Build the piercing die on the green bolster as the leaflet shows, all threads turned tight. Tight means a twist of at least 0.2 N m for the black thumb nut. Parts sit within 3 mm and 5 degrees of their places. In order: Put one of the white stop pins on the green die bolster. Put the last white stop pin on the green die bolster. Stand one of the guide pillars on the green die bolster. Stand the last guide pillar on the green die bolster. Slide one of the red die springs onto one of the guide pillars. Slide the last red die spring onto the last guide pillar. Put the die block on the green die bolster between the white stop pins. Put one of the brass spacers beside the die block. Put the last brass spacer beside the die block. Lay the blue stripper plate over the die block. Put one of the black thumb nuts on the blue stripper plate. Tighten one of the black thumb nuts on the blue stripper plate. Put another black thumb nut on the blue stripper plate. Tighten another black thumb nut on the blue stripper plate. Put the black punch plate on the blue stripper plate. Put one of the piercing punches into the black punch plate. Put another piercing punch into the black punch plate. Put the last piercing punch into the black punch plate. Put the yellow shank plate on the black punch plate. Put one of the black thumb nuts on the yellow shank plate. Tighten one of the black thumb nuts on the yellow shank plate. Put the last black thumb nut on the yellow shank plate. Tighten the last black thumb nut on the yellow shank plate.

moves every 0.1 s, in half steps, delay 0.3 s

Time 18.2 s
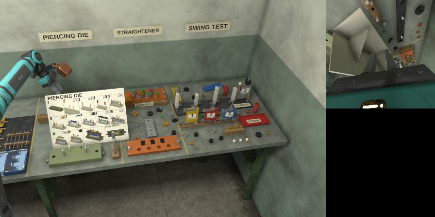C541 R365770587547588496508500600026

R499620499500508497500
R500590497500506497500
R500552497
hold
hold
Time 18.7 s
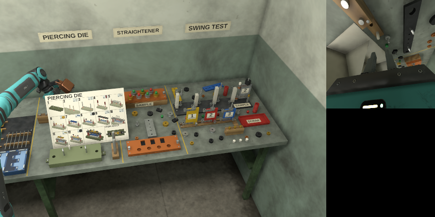C541 R364798588549587493514500599026

hold
hold
R496516498
R496534498
R496550498
R499552499
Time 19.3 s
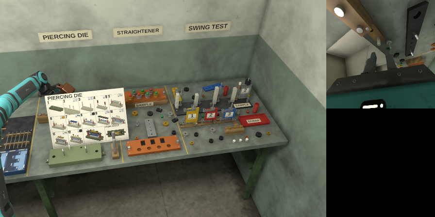C541 R364802588549587492515500599026

R499540499
hold
hold
hold
R499498499500498500474
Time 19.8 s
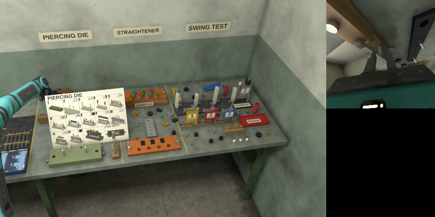C541 R364812588549587492515501599026

hold
hold
R500498497
hold
hold
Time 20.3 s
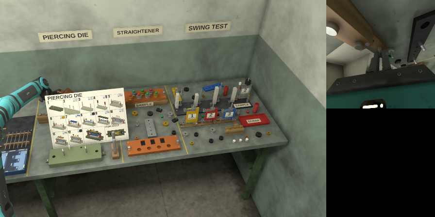C541 R364812588549587492515501599009

R500470497
R497440497
R492406494
R483390488
R467382474
R449382458
R431390439
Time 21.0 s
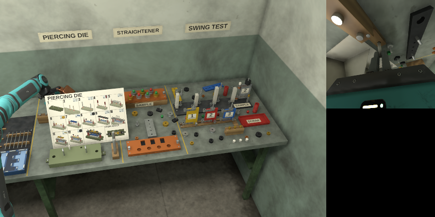C541 R364805588549587492515500599009

R421402426
R417416411500502500500
R420426399
R426438388
R436448378
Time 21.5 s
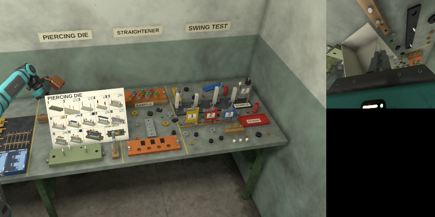C541 R353783579550587493514500599009

R452462369
R469472361
R493484357
R516496357
R544510367
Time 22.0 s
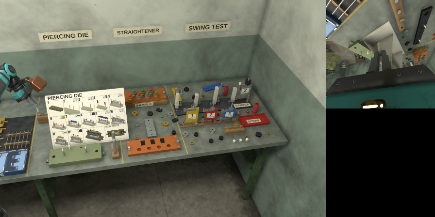C541 R339771557550586493515500599009

R569522378
R593530397
R608536416
R620542440
R628546460
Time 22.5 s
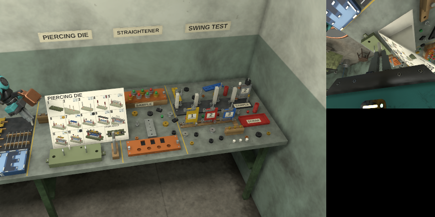C541 R343771530549587492515500599009

R632550479
R635554493
R634558510
R633562520
R625568529
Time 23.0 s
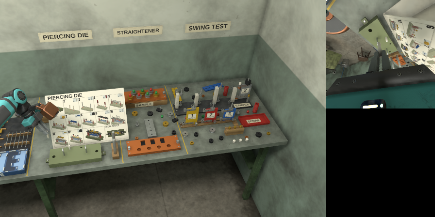C541 R366780517549587492516501599009

R615576536
R591580534
R565576527
R535554516
R515528507
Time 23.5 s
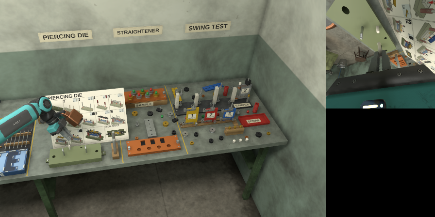C541 R392793521549587492516501599009

hold
hold
hold
R500498500
R500500500
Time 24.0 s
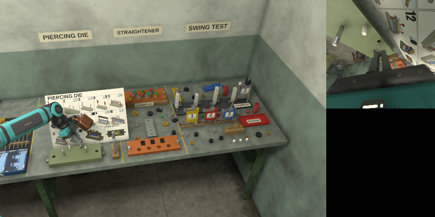C541 R401803525549587492515500599009

hold
R499504499
R499508499
R499512499
R500514497
R500514497
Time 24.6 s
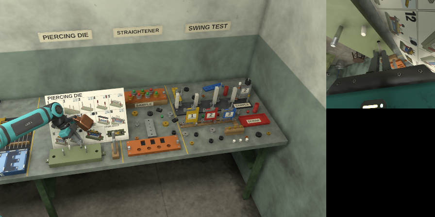C541 R401804525549587492515500599009

R500514497
R499514499
R499512499
R499514499
R499512499
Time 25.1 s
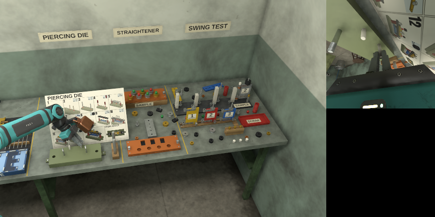C541 R401807525549587492515500599009

R499512499
R499512499
hold
hold
R499498499
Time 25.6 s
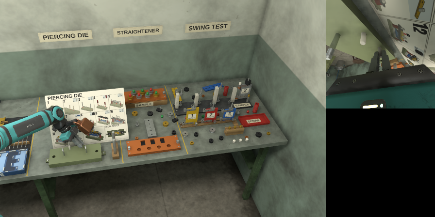C541 R401810525549587492515500599009

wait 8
R499498499500500500512
hold
hold
hold
R500490497
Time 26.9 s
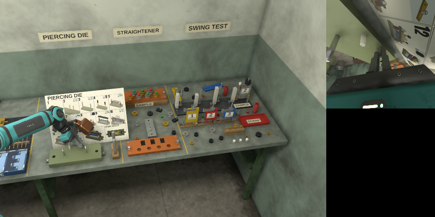C541 R401811525549587492515500599011

R500468497501502501500
R499440499503506503500
R497412497504516510500
R497392497504528516500
R502380496505534520500
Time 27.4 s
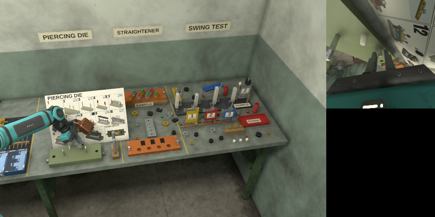C541 R401810525549587492516501599021

R509376497507538521511
R524380499508540523500
R542390504511540523500
R568410507511540523500
R589432509512540521500
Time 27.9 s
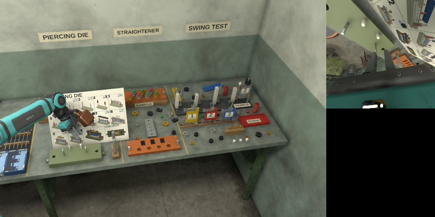C541 R401789525538591487533500594028

R604460511511540520500
R614484512512540519500
R619504514514540517500
R617518515517540517500
R614532515518540516500
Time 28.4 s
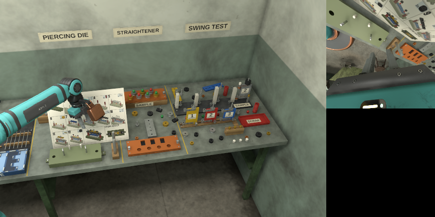C541 R415772526519597486558500581032

R603544515518540513500
R578556511517536512500
R549558508514528509500
R524540502
R510520499504508502500
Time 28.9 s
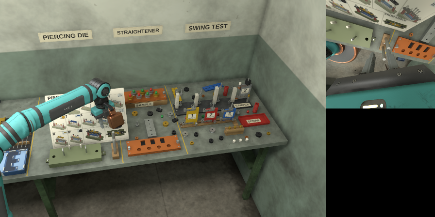C541 R438776530504600494579500562032

hold
hold
hold
R497514497
R494532497
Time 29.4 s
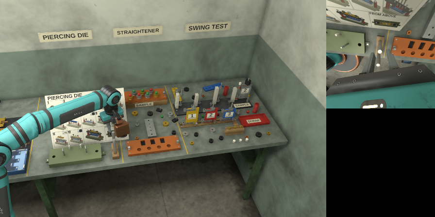C541 R445784531499600500586500551032

R493546496
R496550496
R497550497
R497550497
R499536499
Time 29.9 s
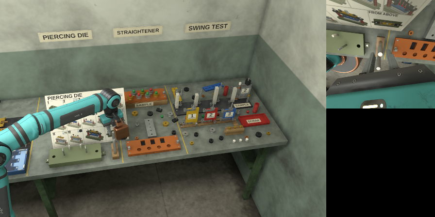C541 R444790531500600500586500551032

hold
hold
hold
R499498499500500500468
hold
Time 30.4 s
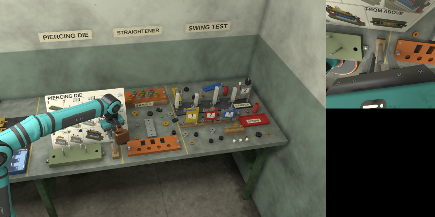C541 R444798531500600500586500551032

hold
hold
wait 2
R497470497
R497442497
R496412496501502499500
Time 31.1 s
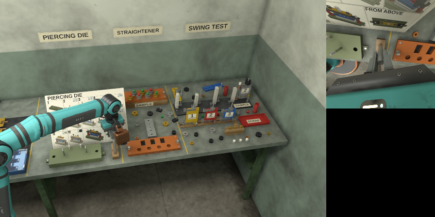C541 R444798531500600500586500551015

R490396496501504499500
R468390489500506500500
R441392482500508500500
R413402473500510500500
R395412468500512500500
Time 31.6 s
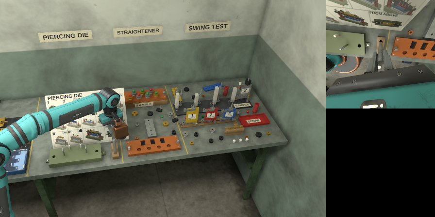C541 R444785530500600500587500550015

R382426464500512500500
R376436464500512500500
R372444462500512500500
R371450461500512500500
R368458461500512500500
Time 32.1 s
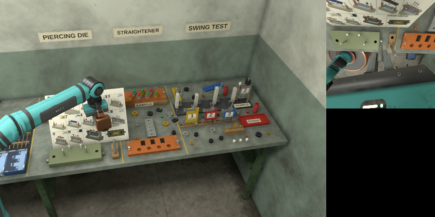C541 R425767525500600500590500543015

R366464459501512501500
R364476459500512503500
R364486459500512503500
R365508460499512501500
R371528461500512500500
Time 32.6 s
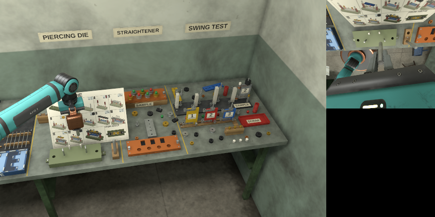C541 R399758518501600500594499535015

R386558465500512500500
R409586471501512501500
R437612480500512503500
R459624486500512503500
R479618492499510501500
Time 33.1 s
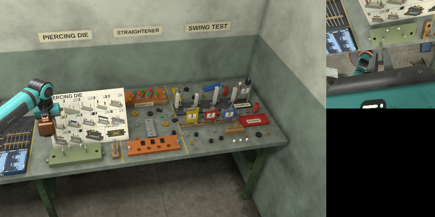C541 R373763511501600500596499527015

R490598496500508500500
R496564496
hold
hold
hold
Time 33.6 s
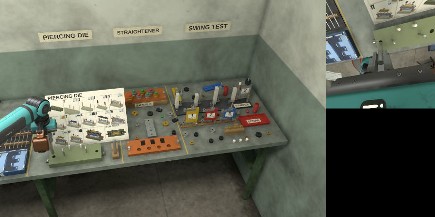C541 R367786509500600500598500520015

R500498500
hold
hold
hold
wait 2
R501498499
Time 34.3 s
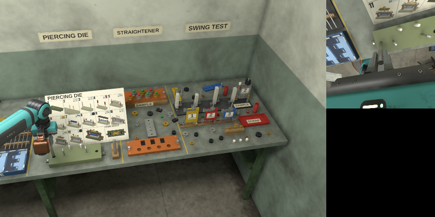C541 R366789509500600500598500519015

R500500497
R500502497
R500506497
R500510497
R500512497
R500512497
R500512497
R499512499
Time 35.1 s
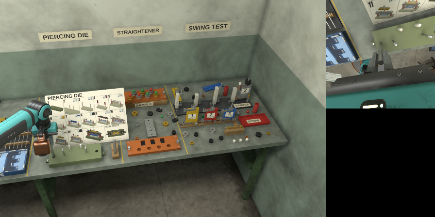C541 R367791509500600500598500520015

R499512499
R499512499
R500512497
R500512497
R500512497
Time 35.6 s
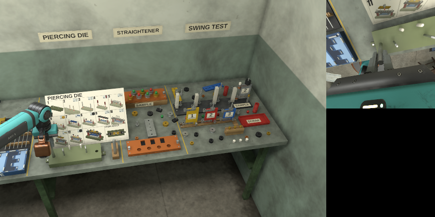C541 R366794509500600500598500519015

R499510499
hold
hold
R499496499
hold
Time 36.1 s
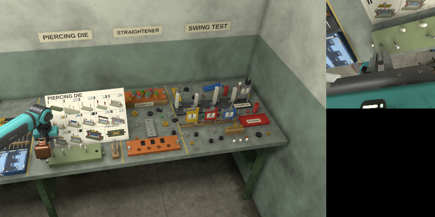C541 R366797509500600500598500519015

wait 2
R500496497500500500512
R500498497
hold
R501484499
R501460499
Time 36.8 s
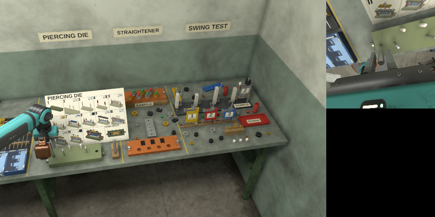C541 R366796509500600500598500519027

R500432500
R499410499
R501392499
R506376497
R518368499
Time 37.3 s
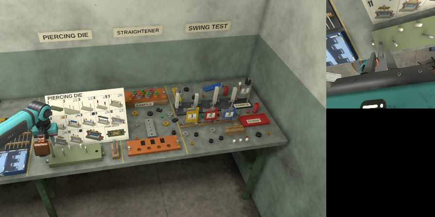C541 R367790509500600500598500519027

R534368501500502500505
R561384505
R586406509
R613436511
R627466511
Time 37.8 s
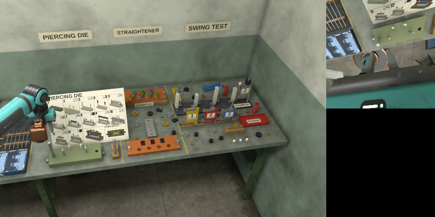C541 R370765509500600500598500519032

R637492513
R638510511
R638524511
R637534513
R634544513
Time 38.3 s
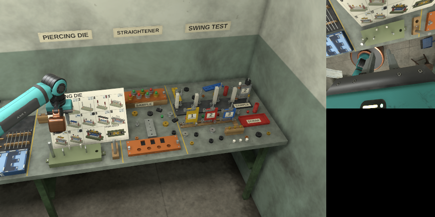C541 R393755512500600500598500519032

R631550513
R627556511
R626562510
R621568511
R617576509
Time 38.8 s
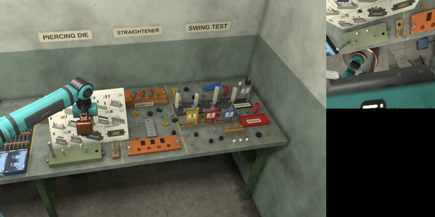C541 R420763515499600500598501519032

R596580508
R571580504
R540560501
R518536499
hold
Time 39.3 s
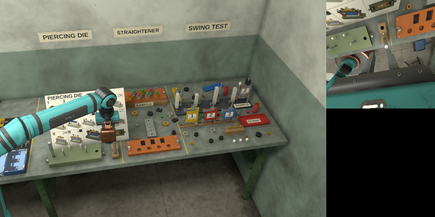C541 R443778517499600500598501519032

hold
hold
hold
hold
hold
hold
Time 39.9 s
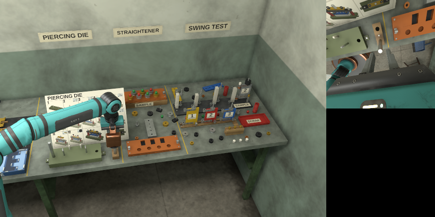C541 R447784517500600500598500519032

R496496498
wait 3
R499500496
R499514496
R497532497
R499546499
R499552499
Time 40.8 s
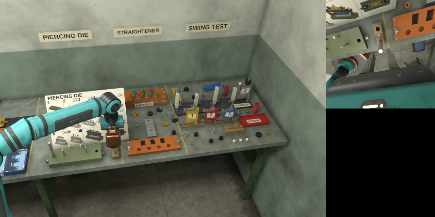C541 R447784517500600500598500519032

R499552499
R497550497
R497536497
hold
R499506499
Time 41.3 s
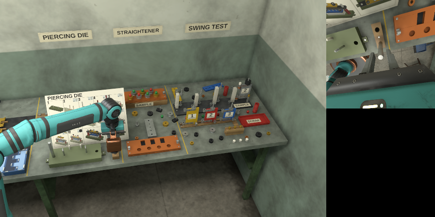C541 R447794517500600500598500519032

hold
R499498499500500500468
hold
hold
hold
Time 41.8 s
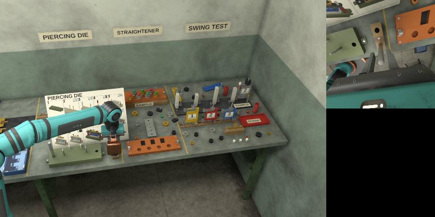C541 R447798517500600500598500519031

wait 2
R499472499
R499448499
R497424497
R493412498500502500500
R477402500501508501500
R456404501501512501500
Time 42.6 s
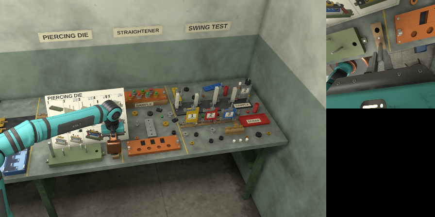C541 R447795517500600500598500519016

R426430501500514500500
R402468502500514500500
R395514504500516500500
R401546504500516500500
R422562503500514500500
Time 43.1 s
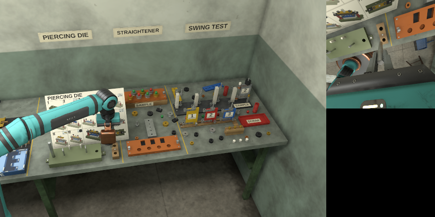C541 R441778517500600500599500513016

R445562500501510501500
R468542498501506501500
R484520498
hold
hold
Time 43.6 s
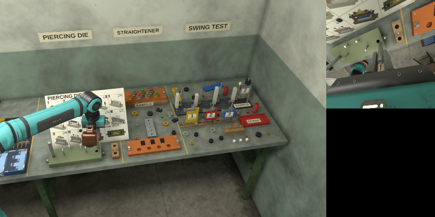C541 R423786519500600500600500503016

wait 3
R497498500
R497502500
R497506500
R499508499
R499510499
